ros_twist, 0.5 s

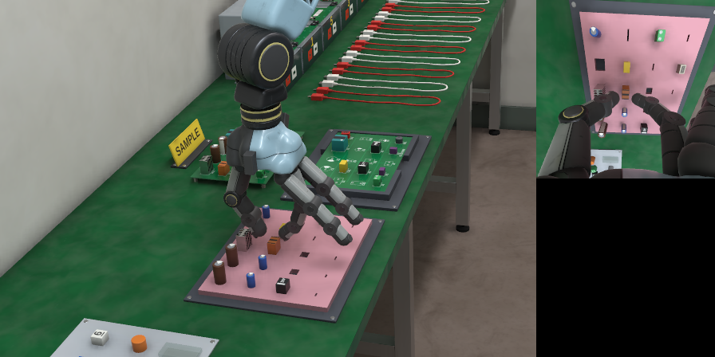R 568 335 47, 0 0 -100, -98 -19 0, 20, tips 0 -23 176, 30 125 157, 0 21 178, -30 125 157. Camera -109 1329 736, 50 -74 -45, -85 -52 -9

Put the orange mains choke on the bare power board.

twist: {linear: {x: -0.001, y: 0.000, z: -0.023}, angular: {x: 0.01, y: -0.02, z: 0.00}}
gripper: {position: 0.020}
thumb: {thumb_x: 0.000, thumb_y: 0.000, thumb_z: 0.000}
index: {index_x: 0.000, index_y: 0.000, index_z: 0.000}
middle: {middle_x: 0.000, middle_y: 0.000, middle_z: 0.000}
ring: {ring_x: 0.000, ring_y: 0.000, ring_z: 0.000}
